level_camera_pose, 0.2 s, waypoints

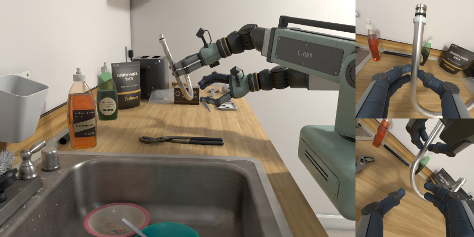R 88 195 1098, -94 23 23, 0 -70 71, 38, tips 0 -28 146, 12 27 147, -12 27 147. L -5 115 1073, -90 40 19, 12 -18 98, 9, tips 0 13 144, 12 -13 146, -12 -14 146. Camera 1227, 0 25 97, 100 -1 0
R522549524406523523500430571038t500500500i500500500m500500500 L499529518410540519512482598009t500500500i500500500m500500500

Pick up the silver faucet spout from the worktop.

R517549523405521522501431573024t500504499i500496499m500496499 L499529518410540519512482598000t500468480i500526488m500526487
